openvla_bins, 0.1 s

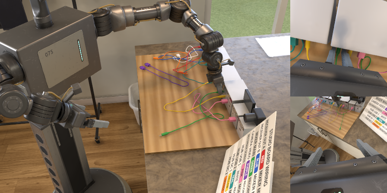R -171 65 1022, 54 16 82, 73 39 -56, 110. L 373 -30 1565, 31 73 60, 7 62 -78, 20. Base. Camera 1028, -6 -79 -62

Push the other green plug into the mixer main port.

128 128 128 128 128 128 255 124 122 123 128 128 128 46 128 128 128
